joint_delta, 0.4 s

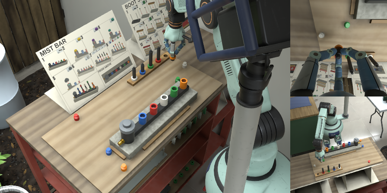R joints 28 37 80 4 57 -90, 511 -270 136, 0 0 -100, 50 87 0, 11, tips 0 -14 146, 12 7 146, -12 7 146. Torso joints 291. Base. Camera -176 682 1082, 46 -51 -73, -74 -67 0

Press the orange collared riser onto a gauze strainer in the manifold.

R487353708501445509489t500514493i483489490m516491490 B500500500
